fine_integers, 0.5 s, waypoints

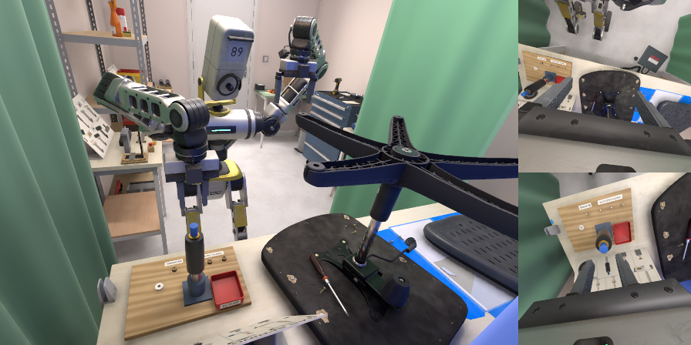R 522 -159 354, -1 0 -100, 1 100 0, 40. L 262 211 533, 0 0 -100, 0 100 0, 110. Base. Camera 1002 -207 707, -80 35 -49, 35 93 9
52193,-15933,35397,-109,-31339,-20,3962,26161,21063,53311,1,31413,-8,11000,0,0,0

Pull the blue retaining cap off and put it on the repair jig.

52502,-16117,32183,-125,-31380,-5,3962,26113,21087,53314,1,31415,-10,11000,-16,2,0
